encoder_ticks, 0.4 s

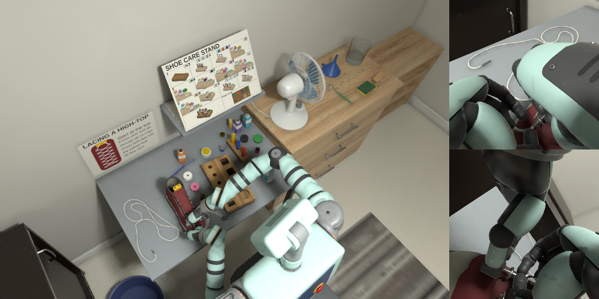R joints 91 32 -95 98 61 -28 30, 478 99 83, 21 13 -97, 13 98 16, 0, tips 15 32 90, 17 44 91, 5 36 57. L joints 16 3 -30 125 19 -129 158, 455 102 72, 50 -41 -76, -32 -91 27, 6, tips 15 -26 90, 15 -53 92, 5 -37 62. Torso joints 232. Base. Camera -18 365 1505, 42 -36 -83, -62 -78 3
3084,2413,972,3161,2744,1728,2387,0,15,32,90,17,44,91,5,36,57,2226,2081,1702,3469,2265,579,3841,6,15,-26,90,15,-53,92,5,-37,62,232,0,0,2048

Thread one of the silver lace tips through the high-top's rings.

3006,2408,1048,3236,2524,1533,2508,0,15,33,89,16,43,90,5,36,57,2191,2151,1611,3504,2139,665,3917,7,15,-26,90,15,-53,92,5,-37,62,233,0,0,2048
